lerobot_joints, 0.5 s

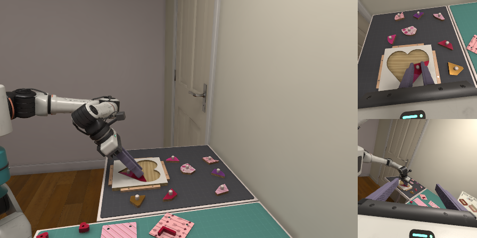R joints 43 31 17 120 -73 87 -27, 403 -157 319, 30 95 -7, 92 -27 27, 128. L joints 77 55 -73 117 -131 108 99, 511 344 32, 42 43 -80, 72 -69 1, 23. Torso joints 206. Base. Camera 974 -218 435, -46 84 -28, 87 49 3
{"right_j1.pos": 43.0, "right_j2.pos": 30.9, "right_j3.pos": 16.7, "right_j4.pos": 120.5, "right_j5.pos": -73.3, "right_j6.pos": 87.5, "right_j7.pos": -27.1, "right_grip.pos": 100, "left_j1.pos": 77.5, "left_j2.pos": 54.6, "left_j3.pos": -73.1, "left_j4.pos": 117.2, "left_j5.pos": -130.8, "left_j6.pos": 107.6, "left_j7.pos": 98.8, "left_grip.pos": 18, "t1.pos": 205.5, "forward.pos": 0.0, "left.pos": 0.0, "turn_left.pos": 0.0}

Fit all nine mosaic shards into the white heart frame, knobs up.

{"right_j1.pos": 43.1, "right_j2.pos": 30.9, "right_j3.pos": 16.6, "right_j4.pos": 120.5, "right_j5.pos": -73.3, "right_j6.pos": 87.5, "right_j7.pos": -27.1, "right_grip.pos": 100, "left_j1.pos": 90.4, "left_j2.pos": 52.7, "left_j3.pos": -81.8, "left_j4.pos": 107.4, "left_j5.pos": -122.5, "left_j6.pos": 110.9, "left_j7.pos": 105.7, "left_grip.pos": 18, "t1.pos": 205.3, "forward.pos": 0.0, "left.pos": 0.0, "turn_left.pos": 0.0}
